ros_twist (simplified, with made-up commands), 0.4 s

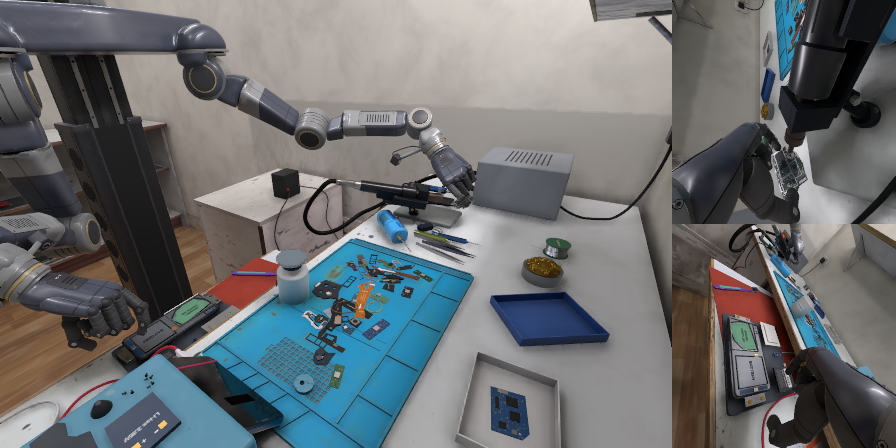R 360 -254 762, 20 1 -98, 66 74 14, 42, tips 15 7 117, 15 85 119, 7 43 74, -10 40 66, -21 39 59. L 707 454 815, 49 30 -82, -53 85 0, 39, tips 15 -10 113, 15 -82 112, 6 -45 63, -10 -43 56, -22 -42 51. Base. Camera 881 -358 1149, -52 73 -45, 82 57 -4

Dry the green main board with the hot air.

right_twist: {linear: {x: 0.000, y: 0.000, z: 0.000}, angular: {x: 0.00, y: 0.00, z: 0.00}}
right_gripper: {position: 0.041}
right_thumb: {thumb_x: 0.000, thumb_y: 0.000, thumb_z: 0.000}
right_index: {index_x: 0.000, index_y: 0.000, index_z: 0.000}
right_middle: {middle_x: 0.000, middle_y: 0.000, middle_z: 0.000}
right_ring: {ring_x: 0.000, ring_y: 0.000, ring_z: 0.000}
right_little: {little_x: 0.000, little_y: 0.000, little_z: 0.000}
left_twist: {linear: {x: 0.008, y: -0.011, z: 0.001}, angular: {x: 0.00, y: 0.00, z: 0.00}}
left_gripper: {position: 0.023}
left_thumb: {thumb_x: 0.000, thumb_y: 0.000, thumb_z: 0.000}
left_index: {index_x: 0.000, index_y: 0.000, index_z: 0.000}
left_middle: {middle_x: 0.000, middle_y: 0.000, middle_z: 0.000}
left_ring: {ring_x: 0.000, ring_y: 0.000, ring_z: 0.000}
left_little: {little_x: 0.000, little_y: 0.000, little_z: 0.000}
cmd_vel: {linear: {x: 0.000, y: 0.000}, angular: {z: 0.000}}
